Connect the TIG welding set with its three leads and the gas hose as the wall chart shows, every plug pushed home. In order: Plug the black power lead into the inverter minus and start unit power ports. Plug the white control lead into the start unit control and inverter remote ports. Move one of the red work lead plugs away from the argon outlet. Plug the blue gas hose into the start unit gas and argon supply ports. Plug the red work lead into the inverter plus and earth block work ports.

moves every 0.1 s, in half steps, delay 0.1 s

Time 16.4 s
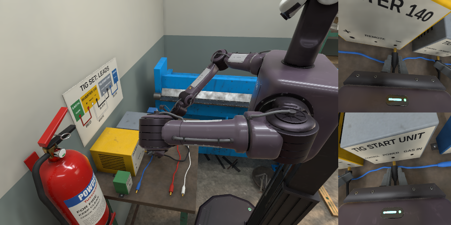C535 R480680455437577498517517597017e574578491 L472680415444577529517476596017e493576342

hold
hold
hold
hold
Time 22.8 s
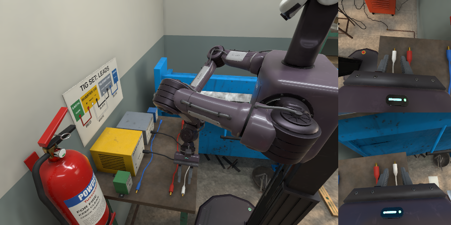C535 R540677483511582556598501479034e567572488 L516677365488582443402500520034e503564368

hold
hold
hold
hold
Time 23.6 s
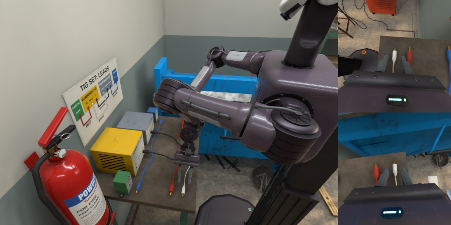C535 R540677483512582556598500478034e567572488 L516676366489582444402500520034e503563368

R499516508500498500500e479500484 L497516497
R500528513e478504482 L495530491
R501540517 L494540487
R502544519499498498500 L493544485
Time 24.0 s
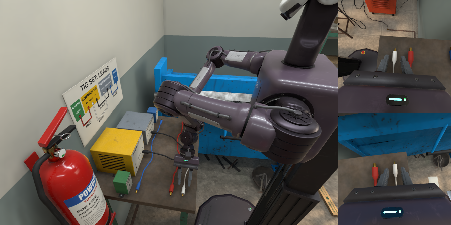C535 R540680484512582556598500479034e566573487 L516680364489582444402500520034e503565367

R503538516 L495536491
R502524512 L498522494
R501514507 L499512498
hold
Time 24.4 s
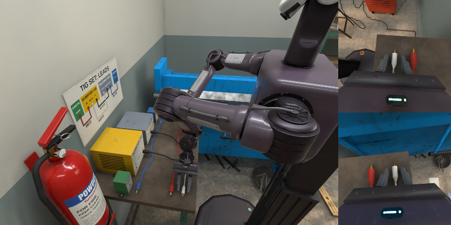C535 R541687487512582556598500480034e566576487 L515687361489582443402500520034e503570367

hold
hold
hold
hold
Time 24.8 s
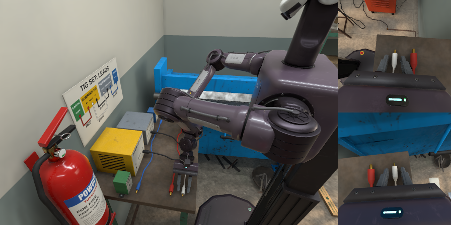C535 R541687487512582556598500480034e567576487 L515687361489582444402500520034e503571367

L499502506
hold
L498504504
hold
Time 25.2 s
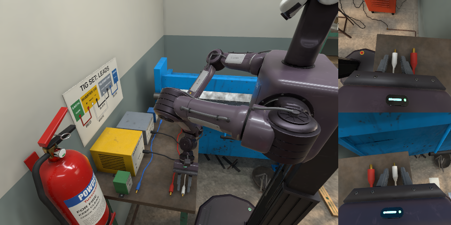C535 R541687487512582556598500480034e567576487 L515687361489582444402500520034e503571367

hold
R500506503500500500466 L500502503500500500466
hold
hold
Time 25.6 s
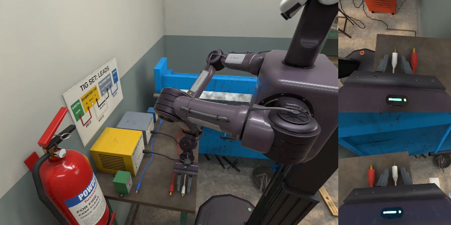C535 R541687487512582557598500480034e566576487 L515687361489582444402500520027e503571367

hold
hold
hold
hold
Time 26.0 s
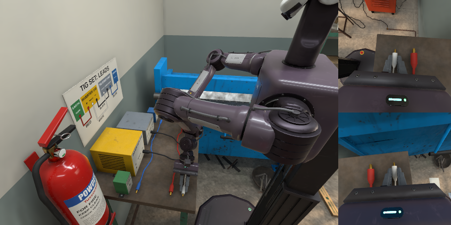C535 R541687487511582557598500480013e567576487 L515687361489582444402500520013e503571367

hold
R495498504500498500500 L497496503498502501500
R495486504498494501500 L495484504498506501500
R490472503498486501500 L490470503500514500500
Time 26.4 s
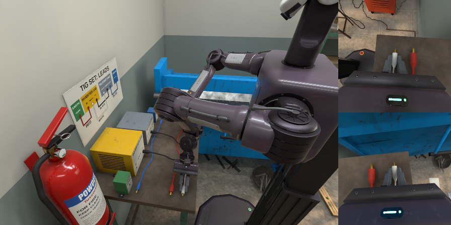C535 R540685487510582556598500482013e567575487 L515685362487582444402499522013e503569367

R480460504501478502500 L481458502500522500500
R467456501500470503500 L469456507500528503500
R458462498501466504500 L462460510500534503500
R452466495501464504500e486464496 L460464514500536503500e498446491
